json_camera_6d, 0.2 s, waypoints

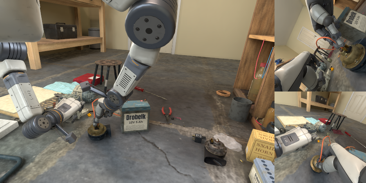R -163 117 642, -43 84 34, -15 -43 89, 0, tips 15 38 125, 16 52 126, 6 44 67, -10 42 60, -21 40 55. L -257 97 711, -8 35 93, -46 82 -34, 8, tips 18 -31 106, 18 -63 108, 6 -44 74, -10 -40 66, -22 -39 59. Camera 441, 4 -93 -37
{"right": {"position": [-0.163, 0.117, 0.642], "rotation": [-0.889, -0.336, -0.310, -0.146, -0.432, 0.890], "gripper": 0.000, "thumb": [0.015, 0.038, 0.125], "index": [0.016, 0.052, 0.126], "middle": [0.006, 0.044, 0.067], "ring": [-0.010, 0.042, 0.060], "little": [-0.021, 0.040, 0.055]}, "left": {"position": [-0.257, 0.097, 0.711], "rotation": [0.882, 0.460, -0.098, -0.464, 0.816, -0.344], "gripper": 0.008, "thumb": [0.018, -0.031, 0.106], "index": [0.018, -0.063, 0.108], "middle": [0.006, -0.044, 0.074], "ring": [-0.010, -0.040, 0.066], "little": [-0.022, -0.039, 0.059]}}

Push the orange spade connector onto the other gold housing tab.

{"right": {"position": [-0.164, 0.127, 0.643], "rotation": [-0.893, -0.332, -0.303, -0.146, -0.425, 0.894], "gripper": 0.000, "thumb": [0.019, 0.071, 0.110], "index": [0.023, 0.021, 0.109], "middle": [0.006, 0.044, 0.067], "ring": [-0.010, 0.042, 0.059], "little": [-0.021, 0.040, 0.054]}, "left": {"position": [-0.257, 0.097, 0.711], "rotation": [0.882, 0.461, -0.098, -0.464, 0.816, -0.345], "gripper": 0.007, "thumb": [0.018, -0.031, 0.107], "index": [0.018, -0.062, 0.108], "middle": [0.006, -0.044, 0.074], "ring": [-0.010, -0.040, 0.066], "little": [-0.021, -0.039, 0.059]}}
